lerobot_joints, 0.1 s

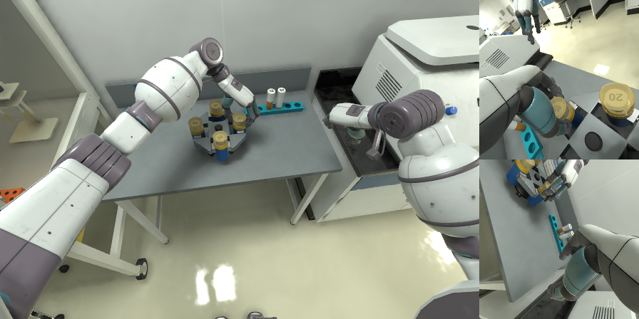R joints 17 41 1 126 37 -76 -25, 591 -361 966, 27 -32 -91, 77 64 0, 42, tips 21 16 153, 21 100 155, 8 55 93. L joints 68 14 -51 67 81 -87 -72, 735 -42 901, 1 0 -100, 35 94 1, 45, tips 27 -25 153, 34 -91 155, 8 -89 154. Torso joints 534. Base. Camera 143 -5 1499, 56 -4 -83, -6 -100 0
{"right_j1.pos": 16.7, "right_j2.pos": 40.8, "right_j3.pos": 0.7, "right_j4.pos": 125.8, "right_j5.pos": 37.5, "right_j6.pos": -75.9, "right_j7.pos": -24.6, "right_grip.pos": 35, "right_thumb_x.pos": 21.4, "right_thumb_y.pos": 15.6, "right_thumb_z.pos": 153.2, "right_index_x.pos": 21.1, "right_index_y.pos": 100.4, "right_index_z.pos": 154.8, "right_middle_x.pos": 8.3, "right_middle_y.pos": 54.7, "right_middle_z.pos": 92.7, "left_j1.pos": 68.4, "left_j2.pos": 14.1, "left_j3.pos": -50.8, "left_j4.pos": 66.7, "left_j5.pos": 81.2, "left_j6.pos": -86.6, "left_j7.pos": -72.3, "left_grip.pos": 38, "left_thumb_x.pos": 27.0, "left_thumb_y.pos": -24.6, "left_thumb_z.pos": 153.5, "left_index_x.pos": 34.0, "left_index_y.pos": -91.2, "left_index_z.pos": 154.6, "left_middle_x.pos": 8.0, "left_middle_y.pos": -89.5, "left_middle_z.pos": 154.3, "t1.pos": 533.8, "forward.pos": 0.0, "left.pos": 0.0, "turn_left.pos": 0.0}

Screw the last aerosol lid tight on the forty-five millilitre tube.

{"right_j1.pos": 16.7, "right_j2.pos": 40.8, "right_j3.pos": 0.7, "right_j4.pos": 125.8, "right_j5.pos": 37.5, "right_j6.pos": -75.9, "right_j7.pos": -24.6, "right_grip.pos": 35, "right_thumb_x.pos": 21.6, "right_thumb_y.pos": 15.3, "right_thumb_z.pos": 153.2, "right_index_x.pos": 21.1, "right_index_y.pos": 100.6, "right_index_z.pos": 154.8, "right_middle_x.pos": 8.1, "right_middle_y.pos": 54.2, "right_middle_z.pos": 92.2, "left_j1.pos": 68.5, "left_j2.pos": 14.1, "left_j3.pos": -50.8, "left_j4.pos": 66.7, "left_j5.pos": 81.3, "left_j6.pos": -86.8, "left_j7.pos": -72.4, "left_grip.pos": 45, "left_thumb_x.pos": 26.0, "left_thumb_y.pos": -19.6, "left_thumb_z.pos": 153.5, "left_index_x.pos": 34.0, "left_index_y.pos": -96.2, "left_index_z.pos": 154.6, "left_middle_x.pos": 8.0, "left_middle_y.pos": -95.5, "left_middle_z.pos": 154.3, "t1.pos": 533.7, "forward.pos": -0.1, "left.pos": -0.1, "turn_left.pos": 0.0}
